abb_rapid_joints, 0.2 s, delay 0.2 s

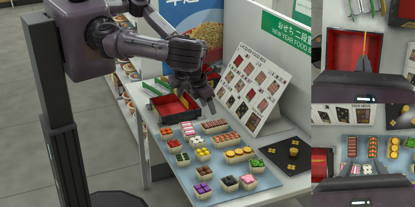R joints 103 71 -122 125 -60 -23 -37, 429 -286 174, 32 -3 -95, -8 -100 0, 63. L joints 89 -11 -125 69 -73 4 71, 470 2 89, 7 29 -96, 98 -17 2, 2. Torso joints 784. Base. Camera -360 -1399 980, 39 78 -50, 88 -48 -6
T_ROB_R: MoveAbsJ [102.9,70.9,-122.0,125.1,-60.1,-23.4,-36.7], vmax, fine, tool0;
T_ROB_R: g_MoveTo 63.0;
T_ROB_L: MoveAbsJ [89.2,-10.5,-124.8,69.0,-72.8,4.4,71.1], vmax, fine, tool0;
T_ROB_L: g_MoveTo 2.1;
Set_torso [784.4];
Set_base [0.0,0.0,0.0];

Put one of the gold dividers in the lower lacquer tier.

T_ROB_R: MoveAbsJ [103.0,71.0,-122.0,125.1,-60.1,-23.4,-36.8], vmax, fine, tool0;
T_ROB_L: MoveAbsJ [88.6,-12.3,-126.1,67.2,-74.2,4.4,70.6], vmax, fine, tool0;
T_ROB_L: g_MoveTo 0.2;
Set_base [-0.1,-0.1,0.0];
